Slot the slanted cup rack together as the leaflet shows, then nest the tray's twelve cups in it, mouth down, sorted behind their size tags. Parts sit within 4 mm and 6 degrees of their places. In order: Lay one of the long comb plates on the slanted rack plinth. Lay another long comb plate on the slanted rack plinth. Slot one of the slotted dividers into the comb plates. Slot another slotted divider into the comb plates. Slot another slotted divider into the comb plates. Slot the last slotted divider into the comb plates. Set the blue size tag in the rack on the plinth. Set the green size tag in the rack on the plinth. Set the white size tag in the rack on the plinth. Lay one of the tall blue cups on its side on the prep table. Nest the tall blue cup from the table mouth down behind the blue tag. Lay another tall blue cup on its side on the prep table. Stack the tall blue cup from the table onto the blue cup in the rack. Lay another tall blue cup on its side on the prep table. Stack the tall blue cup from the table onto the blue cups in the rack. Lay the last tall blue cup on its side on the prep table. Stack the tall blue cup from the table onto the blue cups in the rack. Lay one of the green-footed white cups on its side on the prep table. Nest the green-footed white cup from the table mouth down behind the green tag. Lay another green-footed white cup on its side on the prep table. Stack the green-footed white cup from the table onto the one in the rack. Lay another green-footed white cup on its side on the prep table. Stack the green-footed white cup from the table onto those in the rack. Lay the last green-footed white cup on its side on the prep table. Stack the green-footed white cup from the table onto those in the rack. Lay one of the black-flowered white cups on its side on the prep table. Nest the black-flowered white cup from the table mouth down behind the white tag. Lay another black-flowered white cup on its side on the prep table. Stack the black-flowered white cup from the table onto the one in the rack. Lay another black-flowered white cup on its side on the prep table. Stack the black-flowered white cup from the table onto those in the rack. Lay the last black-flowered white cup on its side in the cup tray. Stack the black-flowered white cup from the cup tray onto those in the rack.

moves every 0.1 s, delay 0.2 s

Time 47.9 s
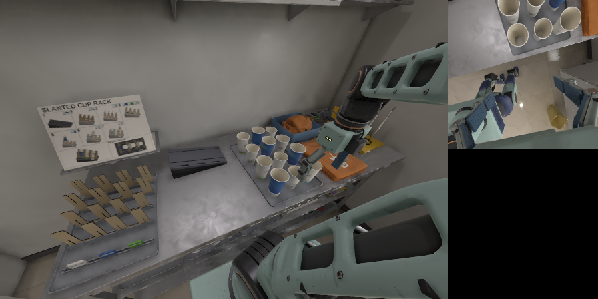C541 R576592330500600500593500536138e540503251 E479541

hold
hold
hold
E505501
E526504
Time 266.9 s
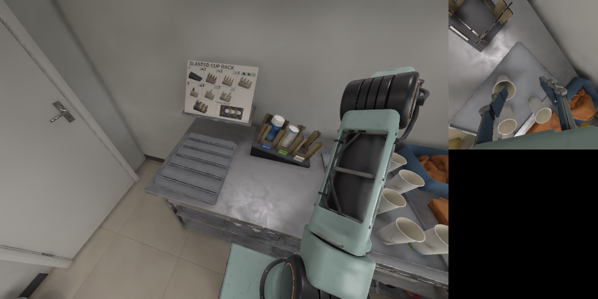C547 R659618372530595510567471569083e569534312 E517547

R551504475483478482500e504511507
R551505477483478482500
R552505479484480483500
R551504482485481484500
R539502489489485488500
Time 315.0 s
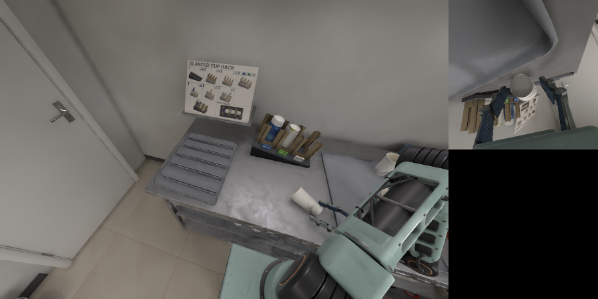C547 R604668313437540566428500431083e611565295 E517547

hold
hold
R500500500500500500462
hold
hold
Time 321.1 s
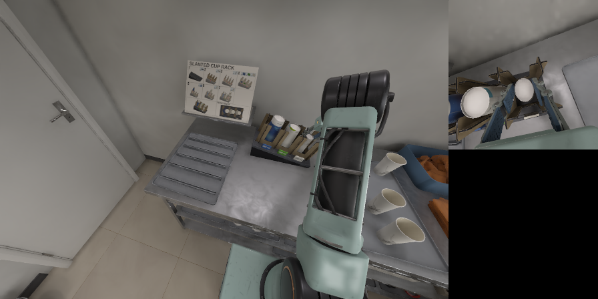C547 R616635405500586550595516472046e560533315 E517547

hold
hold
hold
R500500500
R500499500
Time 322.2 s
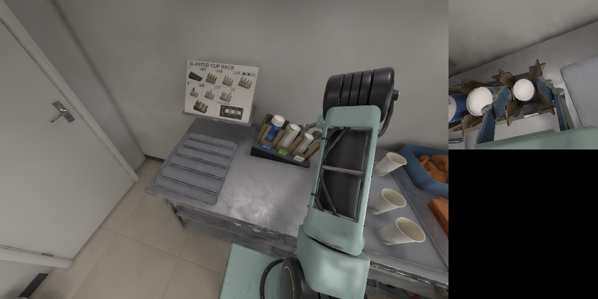C547 R617630404500587550595516472077e559532314 E517547

R527494456481485493500e508507503
R530500448477483492500e509512507
R532503444475481491500e510513508
R533503443474481491500e509514508
R533502443474481491500e507514508
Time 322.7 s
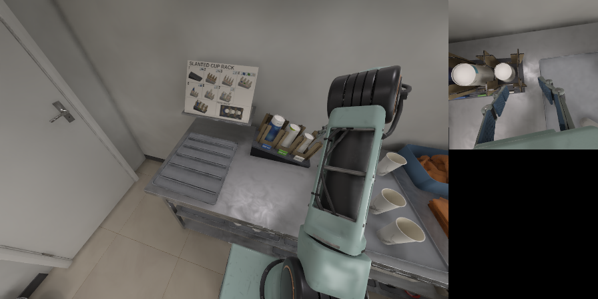C547 R629622385502597525600500491077e562532313 E517547

R533502444474481491500e504513508
R534502445474481491500e501513509
R536502448474481491500e499513510
R539502452474480491500e499515511
R542502455474480491500e499519512
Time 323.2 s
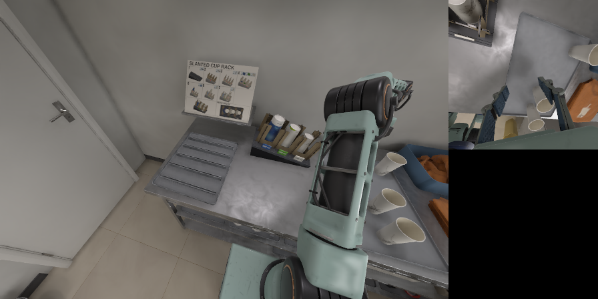C547 R647622355517597483595488529077e565538317 E517547

R544502461475481491500
R544501468477482491500
R535501478482486493500
R524501487488491495500
R512501494
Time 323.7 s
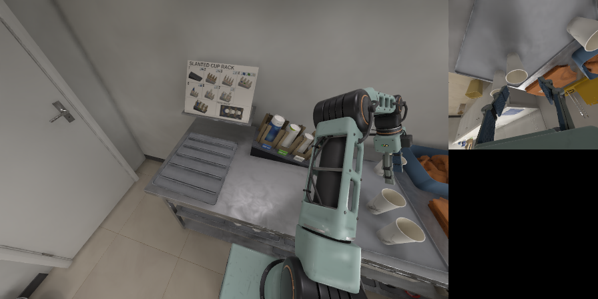C547 R670623333543577454577496564077e566547322 E517547

R504501498498498499500
hold
hold
hold
hold
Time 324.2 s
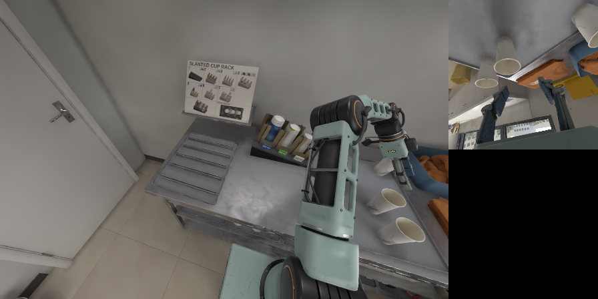C547 R676623330551570449571500571077e567551324 E517547

R501504500500500500460
R501510499500500500460
R502517499500500500460
R503523498500500500461
R503526498
R503526497e502515505
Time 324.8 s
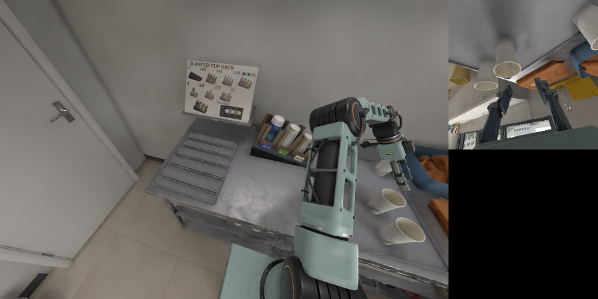C547 R677627329551570449571500571053e567553324 E517547

R503524497
R503521497
R503516497
R502510498
R501505499
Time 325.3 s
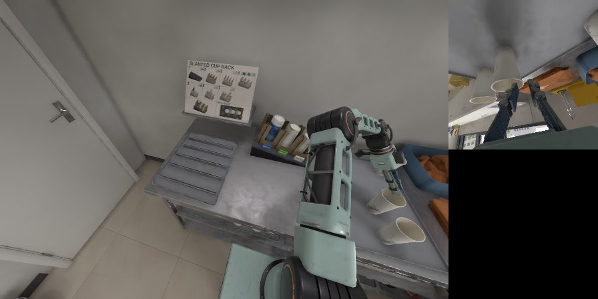C547 R678641328550570449571500570027e570560326 E517547

hold
hold
hold
R500500500500500500473
hold
hold
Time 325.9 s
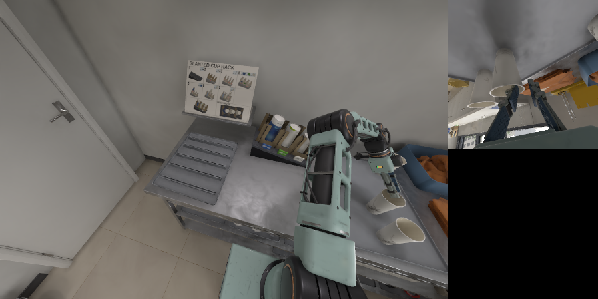C547 R679643327551570449571500571027e570562327 E517547

hold
hold
hold
R498496500501500500500
R496490500502500502500
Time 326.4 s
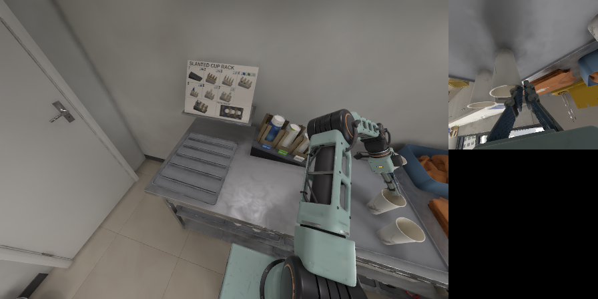C547 R679643327550570449571500570006e570562327 E517547

R487486501505499506500
R475485503510498512500
R462488505514497518500
R454493506517497523500
R449500508519496526500e509453462
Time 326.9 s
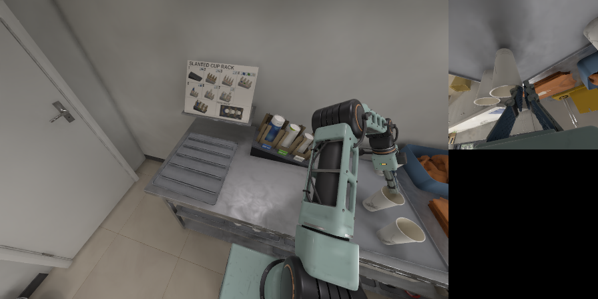C547 R673638328545578456569500572006e568550323 E517547

R446503509521496527500e512460461
R446510509521496527500
R447517509520496527500
R446525509520496527500
R447529509521496526500
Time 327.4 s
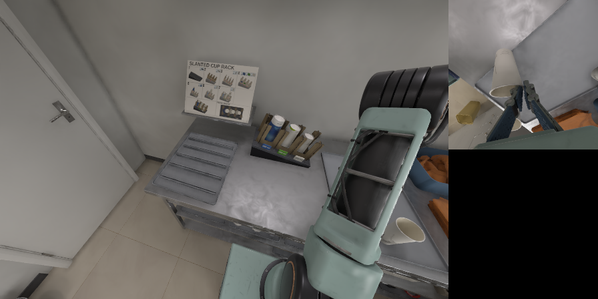C547 R647638332507599489563504578006e573527304 E517547

R448532509521496526500e536511482
R451532508520496525500
R458531507517496521500
R471527504512498515500
R483522502507499509500
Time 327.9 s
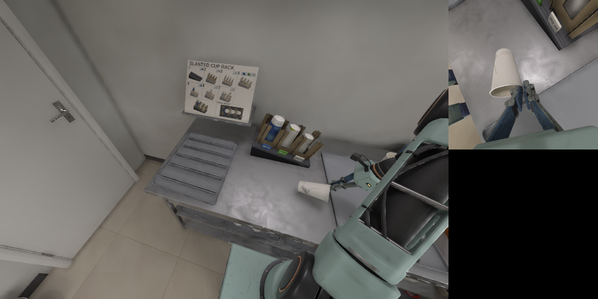C547 R618653336461589523555502584005e590529293 E517547

R493516501
R498509500
hold
hold
hold
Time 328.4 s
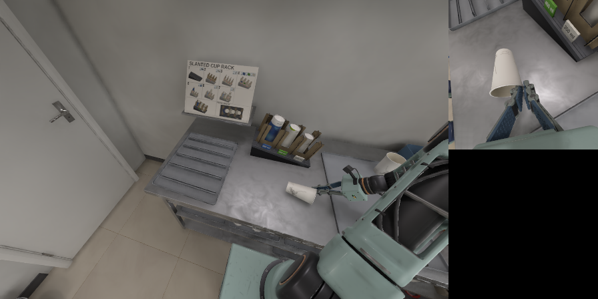C547 R610664338448579532552500585005e599537291 E517547

R500500500500500500540
R500500500500500500540
R500500500500500500540
R500500500500500500540
R500500500500500500540
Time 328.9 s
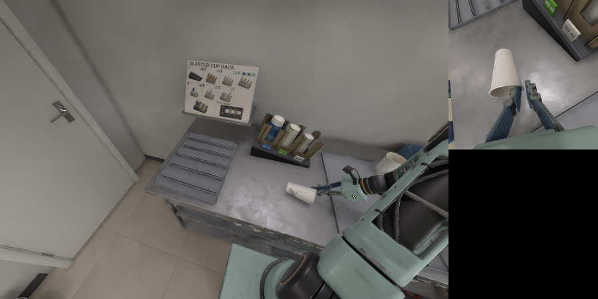C547 R610664337448579532552500585018e599537291 E517547

R500500500500500500540
R500500500500500500530
hold
hold
hold
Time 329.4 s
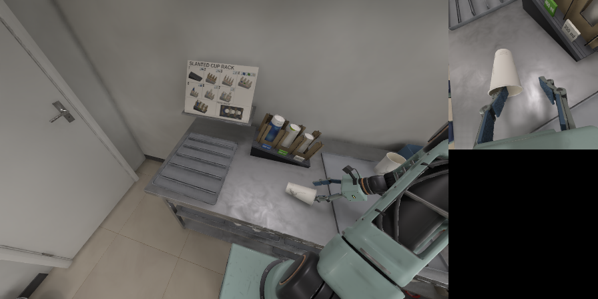C547 R610664337448579532552500585083e599537291 E517547

R503499499499500498500
R507496496496500494500
R511491492493500488500
R514484488489500482500
R508476486486500477500
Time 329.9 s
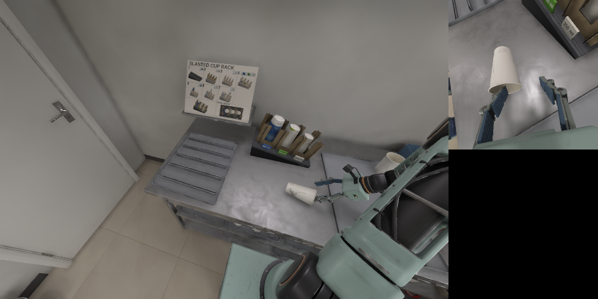C547 R612663336453583529553500585083e597536291 E517547

R496468487484500474500
R482470491484500475500e423464507
R470479498485500478500e426476508
R464492506485500479500e433489512
R465502511486499479500e435503522
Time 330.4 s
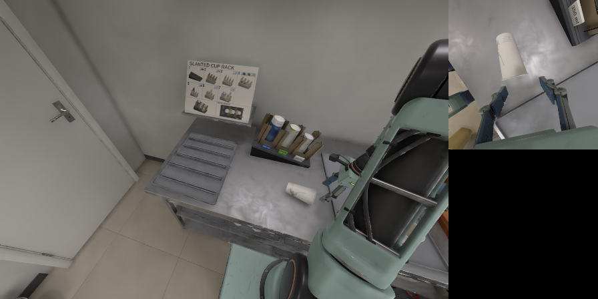C547 R610649330492600506553499585083e569517293 E517547

R468509514486499479500e433517531
R470513516485500477500e427531537
R472514517484500475500
R472514518483499473500
R474516517484499473500
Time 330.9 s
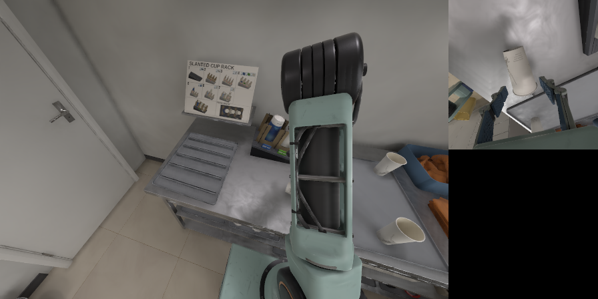C547 R592652337532593481552500585083e532520305 E517547

R476519515484500473500
R481524511485500475500
R487527508487500478500e468580514
R492525505489499483500e480567508
R495518502493499489500e490546504
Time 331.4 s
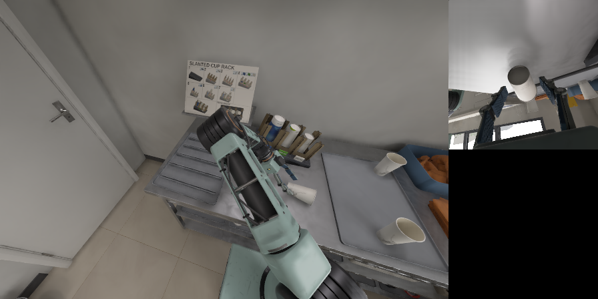C547 R580662344569559458552500585083e497557319 E517547

R498511500496500494500
R499504500
R500501500500500500500
hold
hold
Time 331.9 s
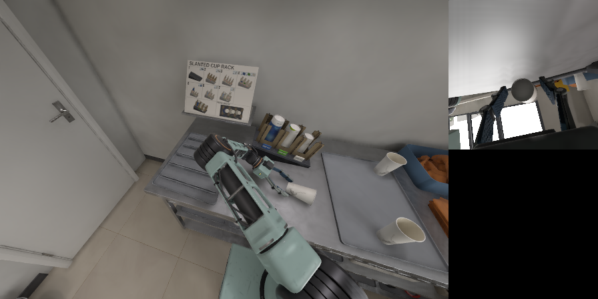C547 R578669345577543453552500586083e491579322 E517547

R500500500500500500462
hold
hold
hold
hold
hold
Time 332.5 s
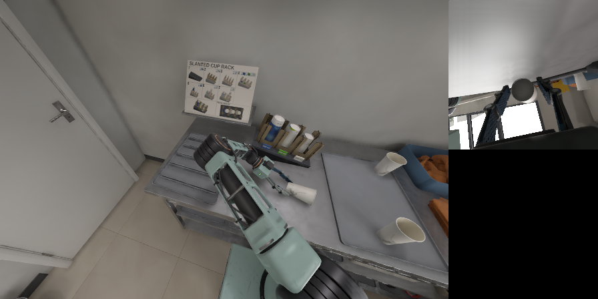C547 R578669345577543453552500586064e491579322 E517547

hold
hold
R501496501501500500500
R502488503502501501500
R506477508506505503500
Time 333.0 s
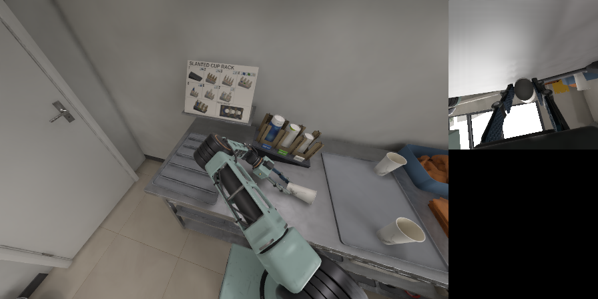C547 R578669345577543453552500586047e491579322 E517547

R512465514513509507500
R518458520518513510500
R522455525521515511500e537448501
R523456528523517511500e540452498
R523456528524517512500e543454495
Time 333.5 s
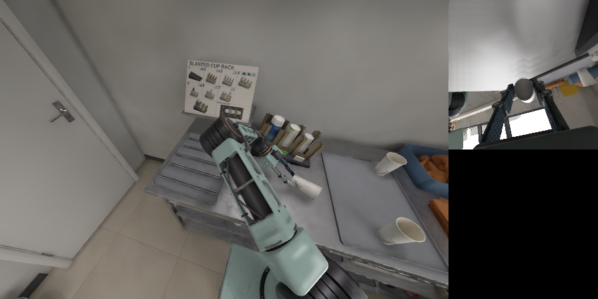C547 R583655351567558454562491578046e500562323 E517547

R524454529525517512500
R523455528524517512500
R523455529524517512500
R524455529524517512500
R523455528524517511500
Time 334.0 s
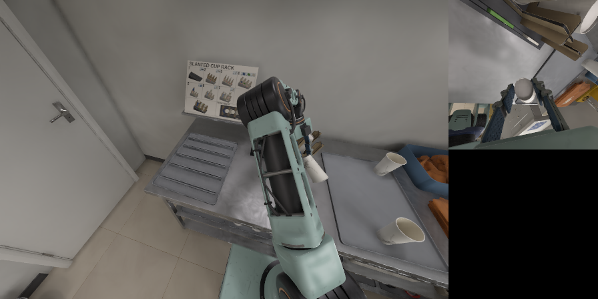C547 R595631367537588470586479547046e523538319 E517547

R523455529524516511500e533482486
R523455530525516512500
R524458529525517512500
R524466529525517512500
R524477530525517511500
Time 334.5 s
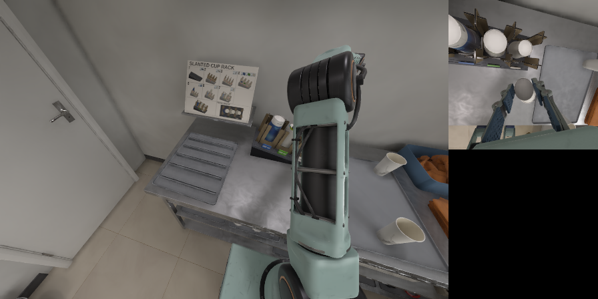C547 R608606383512599505599488509046e543526312 E517547

R522490529524516511500
R521501527522515511500
R518508522518512509500
R512510515513508505500
R505509507507505502500
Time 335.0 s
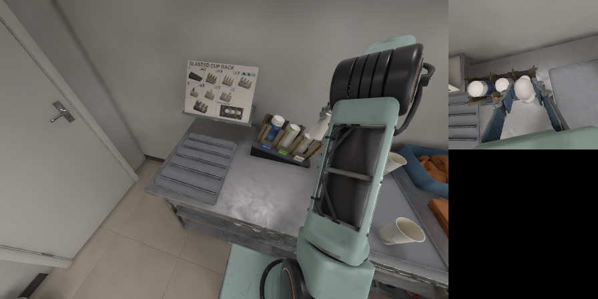C547 R620595398499589545597513478046e557523307 E517547

R500505503503502501500
Re498502502
hold
hold
hold
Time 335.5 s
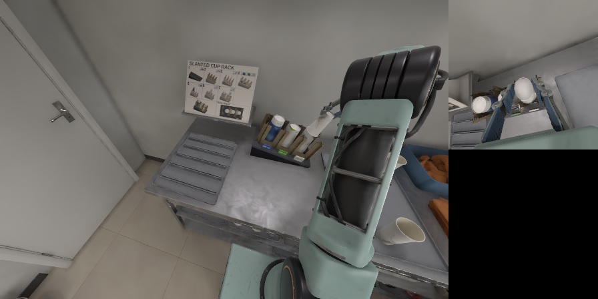C547 R624597402498583556594521472046e559523306 E517547

hold
hold
R499501499
hold
hold
hold
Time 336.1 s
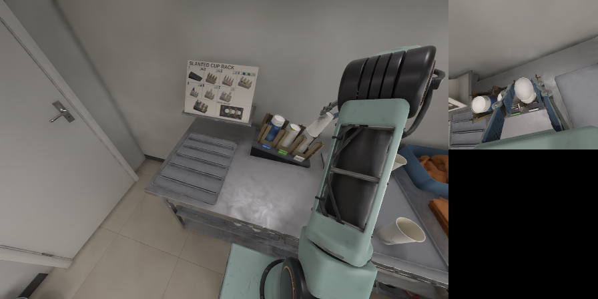C547 R623598402498583556594521472046e559523306 E517547

R500502500500500499500
R499505501499500498500
R497512501499500498500
R495520501499500498500
R494529502500500498500
R493533503
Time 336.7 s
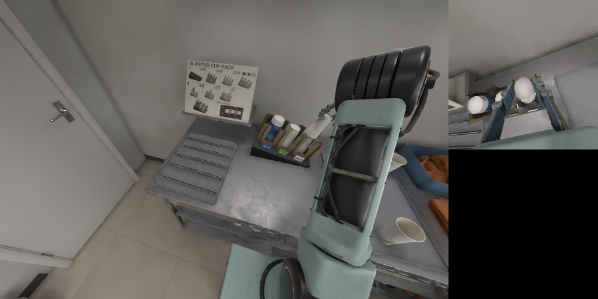C547 R622601402500583555594519472046e558523306 E517547

R493533502
R494529501
R496524501e499507507
R496521501
R495522501
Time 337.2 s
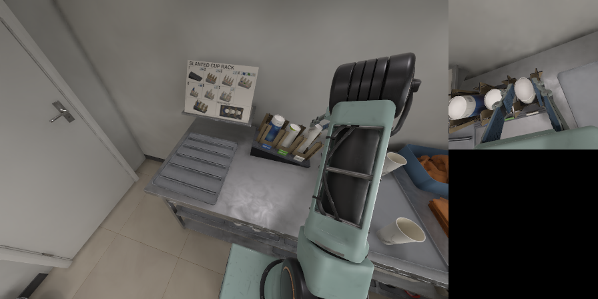C547 R619617403502583556594517472046e557526309 E517547

R495521501
R496517501
R497514501
R497511501498499500493
R498508501499499500504
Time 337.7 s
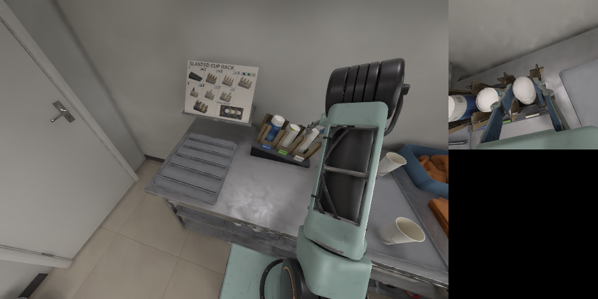C547 R618625404502583556594517471050e558528312 E517547

hold
hold
hold
hold
hold
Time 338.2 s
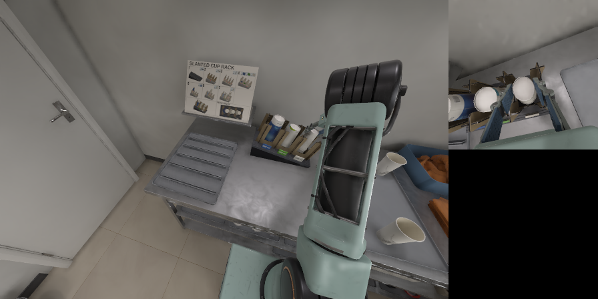C547 R617627404501583556594517472051e558529312 E517547

R499504501
R499506501
R498510501
R497515501
R496518502500500499500
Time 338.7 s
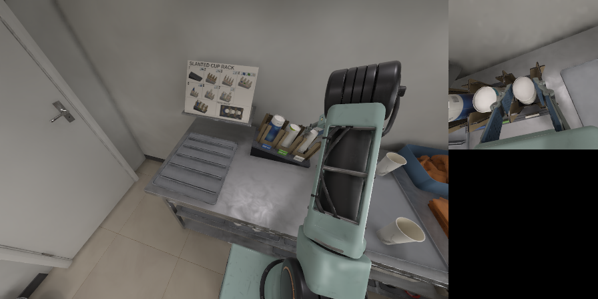C547 R617628404501583556594517472051e558529312 E517547

R495521502
R495520502499500500490
R497516502
hold
R498511502
